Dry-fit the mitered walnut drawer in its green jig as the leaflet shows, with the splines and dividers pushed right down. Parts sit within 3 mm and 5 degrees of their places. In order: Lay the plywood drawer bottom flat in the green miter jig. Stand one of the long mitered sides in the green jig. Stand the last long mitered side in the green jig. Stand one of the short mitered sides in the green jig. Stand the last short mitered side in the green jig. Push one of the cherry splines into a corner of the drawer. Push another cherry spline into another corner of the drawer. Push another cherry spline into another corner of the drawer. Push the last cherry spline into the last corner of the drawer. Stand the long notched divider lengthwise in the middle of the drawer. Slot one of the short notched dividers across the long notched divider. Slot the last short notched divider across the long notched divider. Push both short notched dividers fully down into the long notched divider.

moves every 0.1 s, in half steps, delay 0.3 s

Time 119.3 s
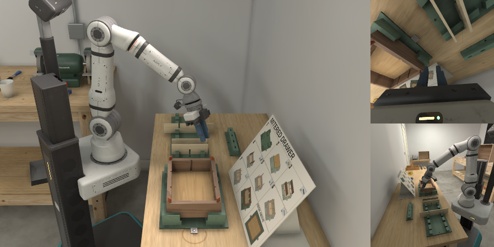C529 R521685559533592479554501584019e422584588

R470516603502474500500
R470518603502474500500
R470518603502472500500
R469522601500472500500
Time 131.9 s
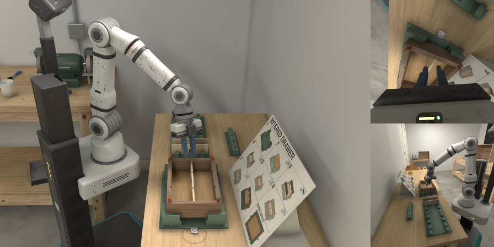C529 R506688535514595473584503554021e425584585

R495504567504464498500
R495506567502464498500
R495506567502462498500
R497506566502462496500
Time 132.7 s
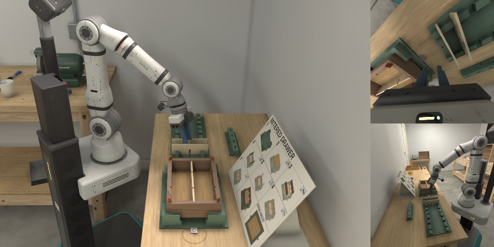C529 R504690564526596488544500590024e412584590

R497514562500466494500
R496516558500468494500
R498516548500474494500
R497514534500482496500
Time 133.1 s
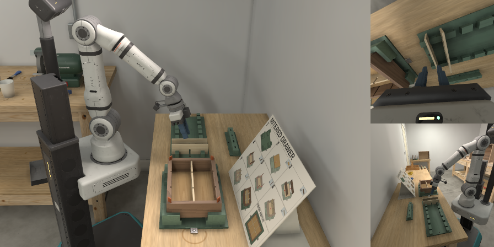C529 R503692578532595495518499598024e408584590

R497510518500490498500
hold
R500500502
hold
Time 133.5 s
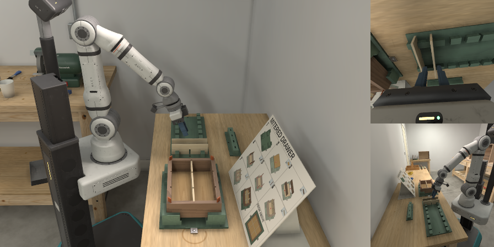C529 R502696588536593500499500600024e407584589

hold
R508520499500500500497
R516540499
R522548498
R518542499500500500497
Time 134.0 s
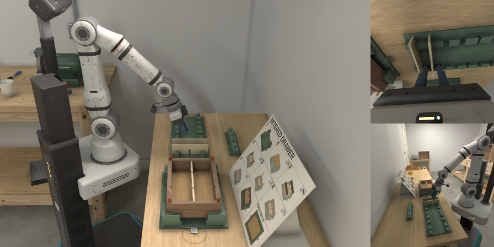C529 R502696589536593501498500600024e407584589

R510526499
hold
hold
R498500500500500500482
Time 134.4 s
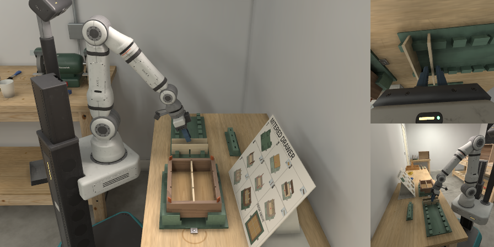C529 R506705589536593501498500600018e419584589

hold
hold
hold
hold
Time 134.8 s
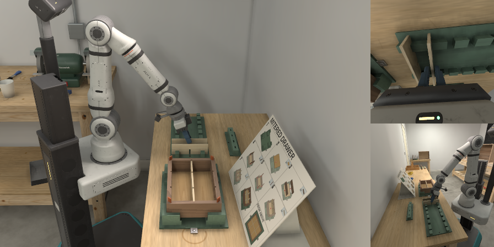C529 R506706589536593501498500600010e420584589

hold
R500476500
R500450500
R500424500
R502412494
R501422462498500500500
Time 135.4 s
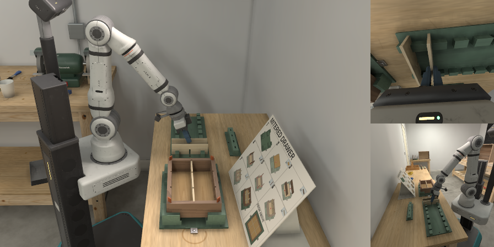C529 R506705589536593501498500600005e419584589

R500440424494500500500
R503458400492500501500
R502468394492500501500
R502476390492500503500
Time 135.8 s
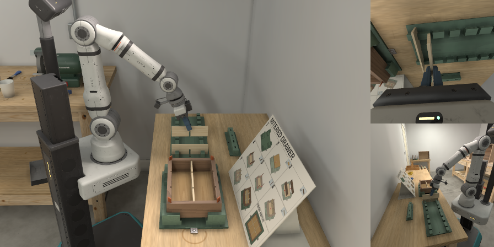C529 R506687583536593500497501600005e404584590

R504480387490500503500
R504482387490502501500
R502484388490502501500
R502488388492500501500
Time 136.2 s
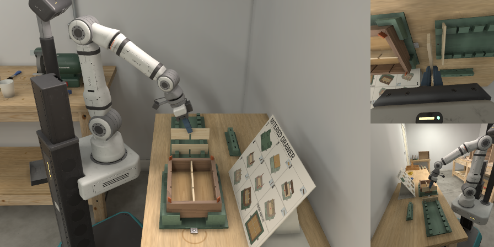C529 R507680564536593497497505600005e406584592

R504490387492500503500
R503492385490500503500
R503494385490500501500
R503498385492500501500
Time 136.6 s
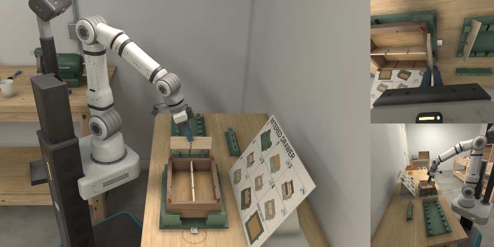C529 R507677540535593492497510599005e414584590

R504502387492502501500
R504510393492502501500
R503520408492500501500
R502536442
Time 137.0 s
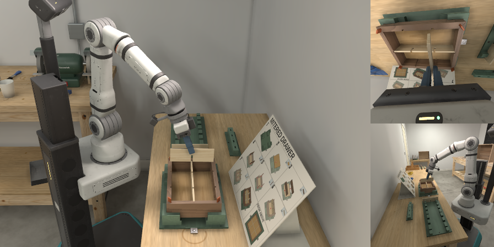C529 R508675517534593487497515599005e423584582

R500546478
R500532498
hold
hold
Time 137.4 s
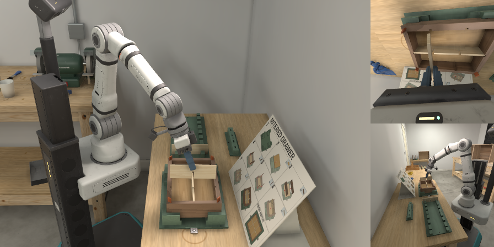C529 R508679498534592483496519598005e431586572

hold
R502502500
R500504500
R500508500
R500508500
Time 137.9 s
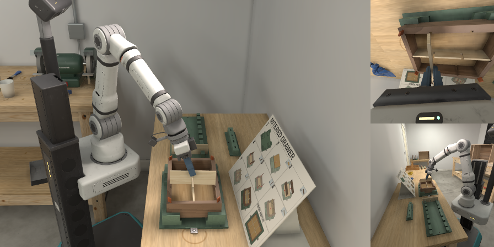C529 R508684498534592482497520598005e432587570

R500510500
R500510500498500500500
R500508500
R504504500
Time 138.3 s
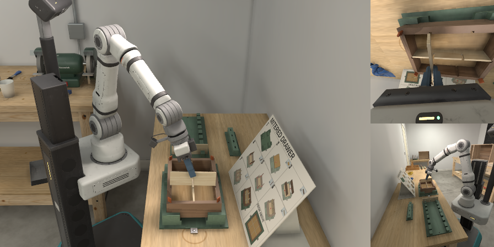C529 R508685498534592482497520598005e433587570

R504502500500502498500
R502504500500502494500
R498504500
R498502502502500498500
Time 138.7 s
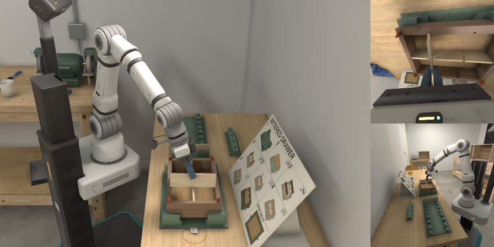C529 R509687498534592481497521598005e433587569

hold
R500500504500500500500
R500502502504500500500
R500502500512500499500
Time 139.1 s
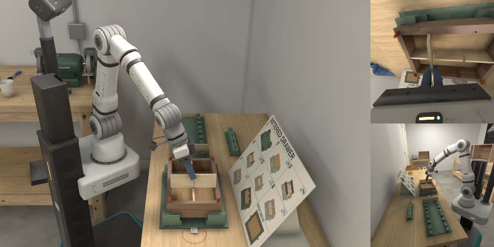C529 R509687498537591482498521598005e433587569

R500504496518500501500
R500506496518500501500
R500508496516500501500
R500510496516500501500
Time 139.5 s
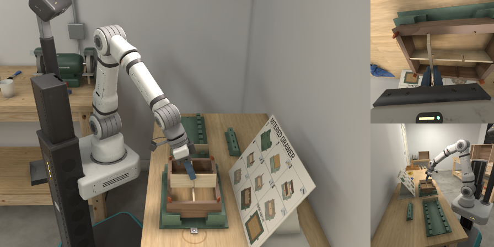C529 R509687498537592485498517598005e433587568

R500512496514500501500
R500514496510500501500
R500510498506500502500
R500508498
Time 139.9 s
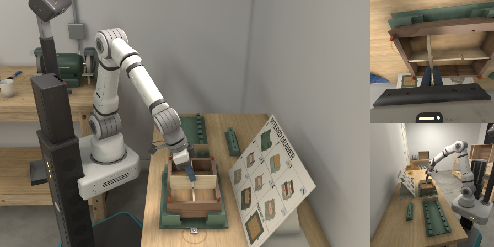C529 R509688497537593496498505600005e436589564

hold
hold
R500520500
R500532500
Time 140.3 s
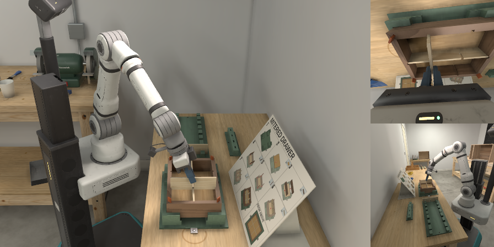C529 R509689496537593501498500600005e437590561

R500534500
R500528500
R500522500
R500520500
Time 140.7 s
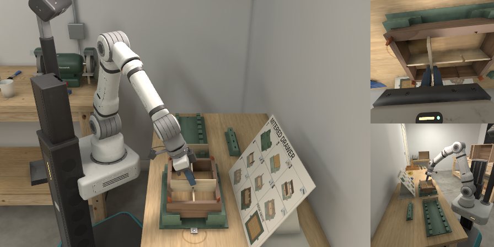C529 R509692496537593501498500600005e437590560

R498518500
R500520500
R500514500
R500510500
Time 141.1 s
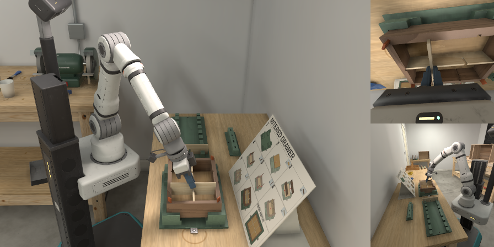C529 R509695496537593501498500600005e438591559

hold
hold
R500504500
R500502500500500500513
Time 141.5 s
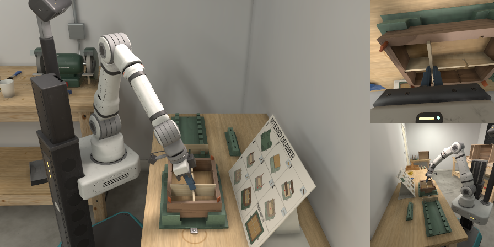C529 R509696496537593501498500600005e439591558

hold
hold
hold
hold
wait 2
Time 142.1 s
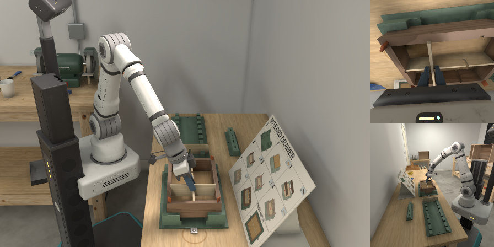C529 R509696496537593501498500600018e439591558

hold
R500478500
R498456506
R496448532
R495456565500500500503
R495472591
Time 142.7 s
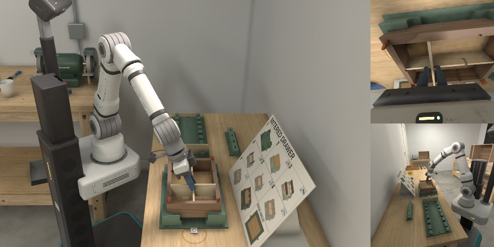C529 R509694496537593501498500600018e438591559

R494486603500500500504
R492498607
R492502609
R492506609
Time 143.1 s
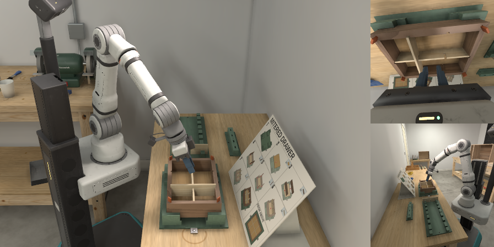C529 R507686511537593501498500600022e432587570

R492508609
R492512609
R492514609
R492518607
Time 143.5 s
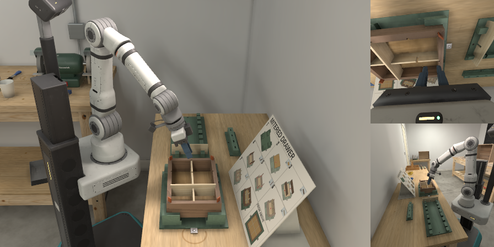C529 R506686534537593500498500600022e423584583

R492520605
R493524601
R495526595
R496526575
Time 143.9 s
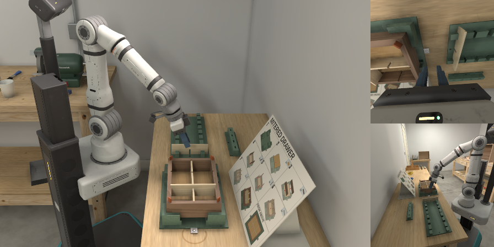C529 R504690557536593500498501600022e413584590

R496522552
R500514528
hold
hold
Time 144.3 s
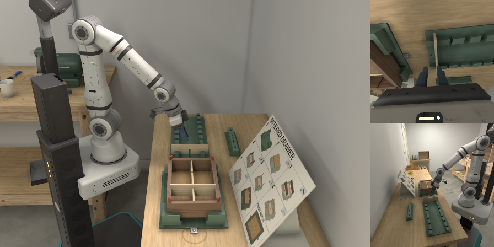C529 R502695575537593500498501600022e408584591

R500498500
R502502500
R508520499
R516540499500500500496
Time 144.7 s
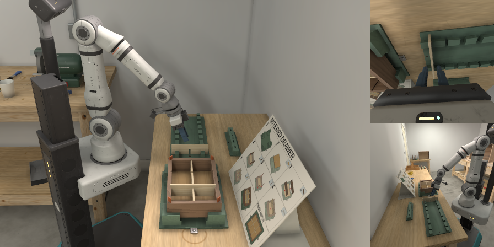C529 R502696577536593500498500600022e409584590

R520548501
R518544501
R510526499
hold
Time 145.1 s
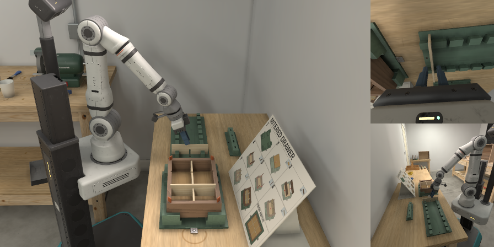C529 R505702577536593500498500600019e414584589

hold
R500498500500500500482
hold
hold
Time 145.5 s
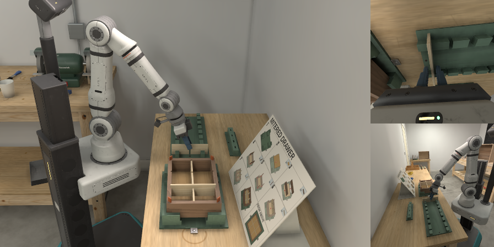C529 R506706577536593500498500600018e422584588

hold
R500500500
hold
hold
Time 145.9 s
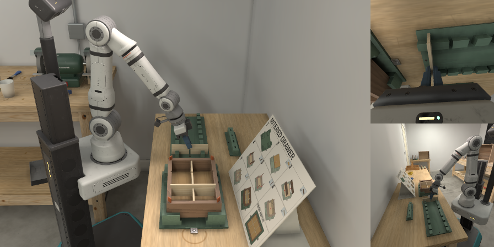C529 R507706577536593500498500600005e422584588

R500480500
R500456500
R498432500
R500422496
R500422474498498500500
R500430450496500500500
R502446426492500501500
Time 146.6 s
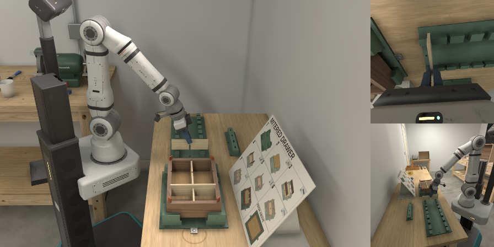C529 R506698577536593501498500600005e414584589

R503460410490500503500
R503468402488500503500
R503474400488500503500
R503478400488500501500
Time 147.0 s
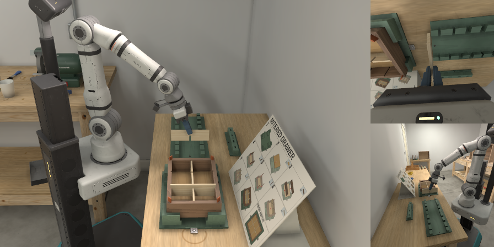C529 R507683568536593498497503600005e406584592

R504482397488500501500
R502488398486500503500
R503496400486500503500
R503510410488502501500
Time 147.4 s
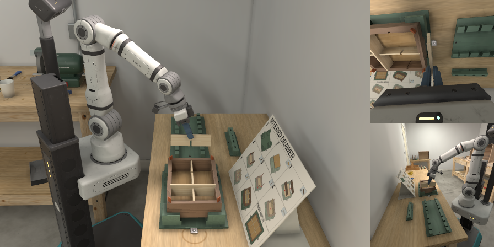C529 R507677547535593492497510599005e411584591

R502522424492502501500
R503534456494500500500
R503540484
R500528500
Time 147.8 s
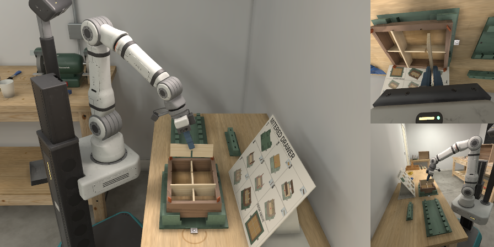C529 R508676526534593484497518598005e419584586

hold
hold
hold
hold
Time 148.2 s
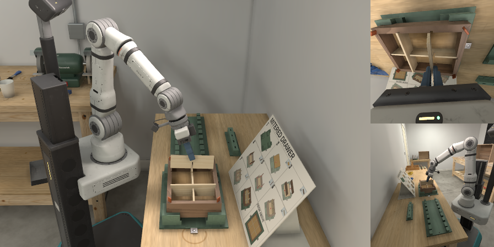C529 R508683520534592481497521598005e424584582

R500504500
R500508500
R500508500
R500508500
R500508500
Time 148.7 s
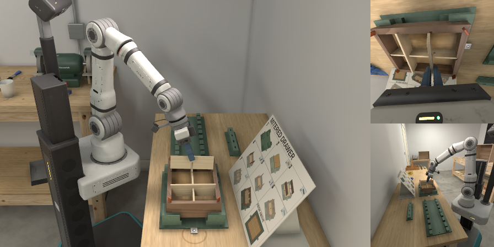C529 R508684520534592482497521598005e424584582

R500508500
R502506500
R504504500500500498500
R504504500500500496500
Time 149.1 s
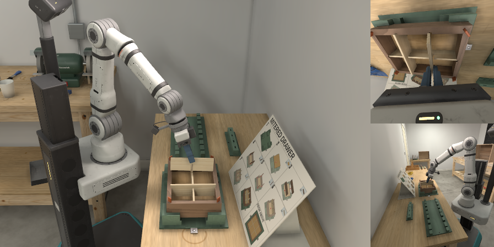C529 R508686520534592482497521598005e425584581

R500504500500502494500
hold
R500502502
R500502504
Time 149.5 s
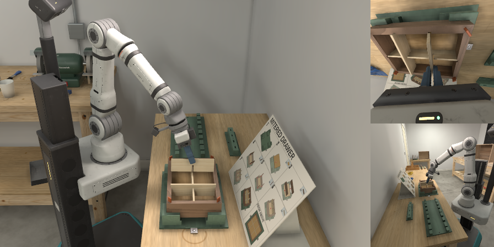C529 R509687520536592482497521598005e425584581

R500502504502500500500
R500502500508500499500
R500504496516500501500
R500504496520500501500
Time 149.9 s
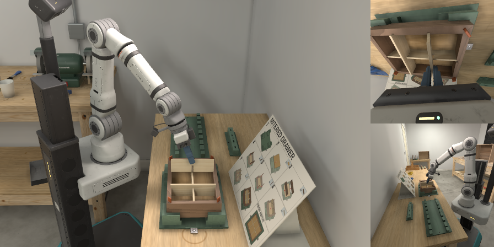C529 R508687521536591481498521598005e425584582

R500506496518500501500
R500508496516500501500
R500512496514500501500
R500514496512500501500
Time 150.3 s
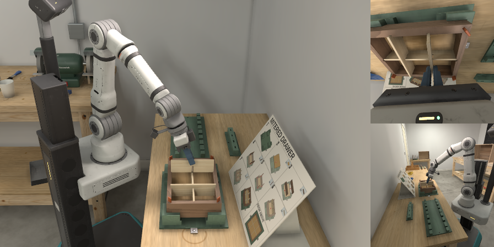C529 R508687520537593491498511599005e426585579

R500514496510500501500
hold
hold
hold
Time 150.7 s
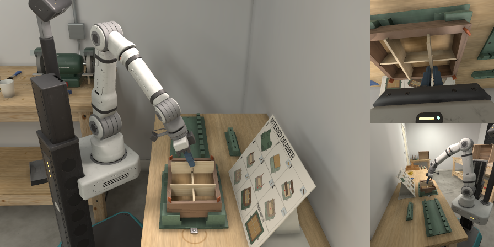C529 R508689519537593500498501600005e429585576

R500520500
R500532500
R500536500
R500530500
R500524500
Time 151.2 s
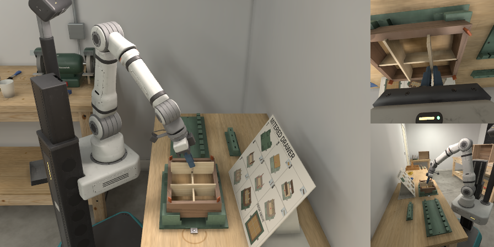C529 R508690519537593501498500600005e430586574

R500522500
R500520500
R500522500
R500524500
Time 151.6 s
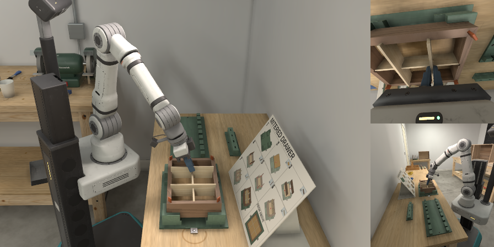C529 R508694519537593501498500600005e432586572

hold
hold
R500504500
R500502500500500502513
